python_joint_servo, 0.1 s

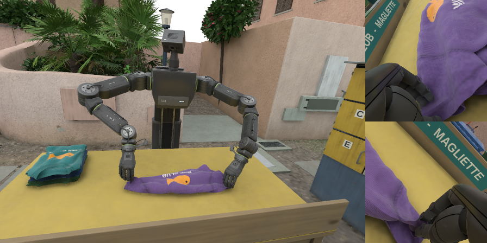R joints 75 57 -109 108 22 -49 86, 531 -230 820, 7 0 -100, 100 0 7, 0, tips 13 37 104, 18 45 106, 3 39 106, -11 38 102, -23 39 92. L joints 74 45 -105 72 121 -32 -55, 580 220 794, 0 -2 -100, -50 87 -2, 22, tips 12 -20 105, 17 -55 106, 3 -56 106, -11 -57 102, -23 -60 92. Torso joints 732. Base. Camera 1217 -182 1329, -92 22 -32, 21 97 7
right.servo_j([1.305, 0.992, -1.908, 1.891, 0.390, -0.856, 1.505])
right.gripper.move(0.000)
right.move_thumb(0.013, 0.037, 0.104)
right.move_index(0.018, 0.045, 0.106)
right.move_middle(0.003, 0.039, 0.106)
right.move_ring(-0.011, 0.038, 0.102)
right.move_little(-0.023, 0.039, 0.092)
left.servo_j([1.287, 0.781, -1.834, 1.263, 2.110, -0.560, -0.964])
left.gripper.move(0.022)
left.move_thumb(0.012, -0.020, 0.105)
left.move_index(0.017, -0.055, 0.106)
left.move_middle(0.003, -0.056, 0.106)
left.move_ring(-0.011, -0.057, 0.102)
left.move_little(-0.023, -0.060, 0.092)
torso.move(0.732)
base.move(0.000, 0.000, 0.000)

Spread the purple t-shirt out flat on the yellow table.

right.servo_j([1.306, 0.991, -1.908, 1.891, 0.392, -0.856, 1.504])
right.move_thumb(0.018, 0.072, 0.083)
right.move_index(0.016, 0.023, 0.094)
right.move_middle(0.005, 0.028, 0.099)
right.move_little(-0.023, 0.040, 0.092)
left.servo_j([1.281, 0.770, -1.832, 1.250, 2.111, -0.560, -0.967])
left.gripper.move(0.012)
left.move_thumb(0.012, -0.025, 0.105)
left.move_index(0.017, -0.046, 0.105)
left.move_middle(0.003, -0.050, 0.106)
left.move_ring(-0.010, -0.051, 0.102)
left.move_little(-0.023, -0.055, 0.092)
